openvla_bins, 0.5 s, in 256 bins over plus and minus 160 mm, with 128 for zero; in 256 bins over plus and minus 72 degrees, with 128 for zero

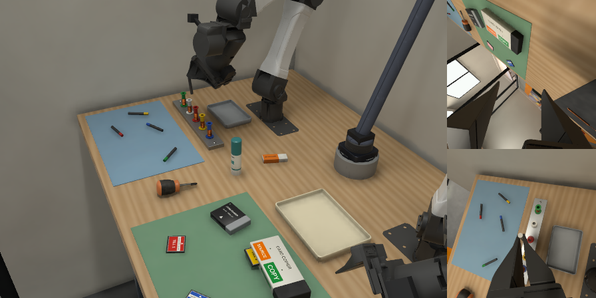R -87 -199 1167, -45 53 72, 64 -37 67, 7. L 185 216 634, -77 37 53, 21 92 -34, 75. Camera 641, -1 -83 -56

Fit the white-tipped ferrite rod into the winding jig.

132 139 138 134 123 122 0 128 128 128 128 128 128 255
